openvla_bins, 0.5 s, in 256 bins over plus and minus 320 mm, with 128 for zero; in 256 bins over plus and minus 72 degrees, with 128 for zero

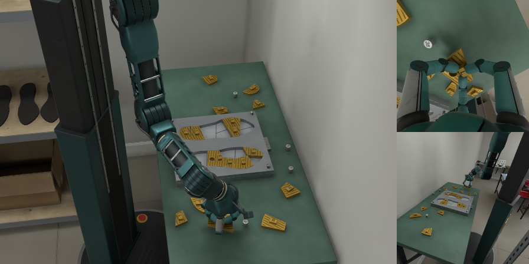R 66 272 1572, 0 72 70, -93 25 -26, 16, tips 0 -18 136, 11 7 136, -16 9 136. Base. Camera 1339, 0 -71 -70

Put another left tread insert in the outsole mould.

126 88 152 128 99 101 2 128 129 127 127 127 126 129 127 126 128 128 128
